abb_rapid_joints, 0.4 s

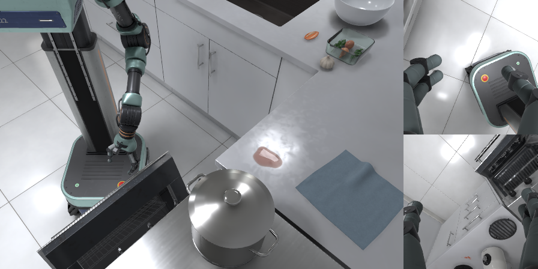R joints 102 -23 14 5 -115 -66, 628 7 1281, 0 0 -100, 0 100 0, 126, tips 0 -75 146, 12 74 147, -12 74 147. L joints -28 9 100 -153 55 -121, 304 220 680, 28 -27 -92, -42 -90 13, 80, tips 0 51 146, 12 -46 147, -12 -46 147. Torso joints 770. Camera 1037 538 1780, -63 0 -78, 0 100 0
T_ROB_R: MoveAbsJ [102.2,-22.7,13.8,5.1,-115.0,-65.6], vmax, fine, tool0;
T_ROB_R: g_MoveTo 126.1;
T_ROB_R: Set_thumb [0.0,-74.9,145.6];
T_ROB_R: Set_index [11.5,73.6,146.7];
T_ROB_R: Set_middle [-11.5,73.6,146.7];
T_ROB_L: MoveAbsJ [-28.3,8.7,99.6,-153.3,55.1,-120.6], vmax, fine, tool0;
T_ROB_L: g_MoveTo 79.5;
T_ROB_L: Set_thumb [0.0,50.8,146.1];
T_ROB_L: Set_index [11.5,-45.9,146.9];
T_ROB_L: Set_middle [-11.5,-45.9,146.9];
Set_torso [769.6];

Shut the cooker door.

T_ROB_R: MoveAbsJ [102.2,-22.6,13.6,5.1,-114.9,-65.6], vmax, fine, tool0;
T_ROB_L: MoveAbsJ [-22.2,15.8,96.5,-150.1,54.2,-119.1], vmax, fine, tool0;
T_ROB_L: g_MoveTo 73.3;
T_ROB_L: Set_thumb [0.0,45.1,145.1];
T_ROB_L: Set_index [11.5,-44.0,146.7];
T_ROB_L: Set_middle [-11.5,-44.0,146.7];
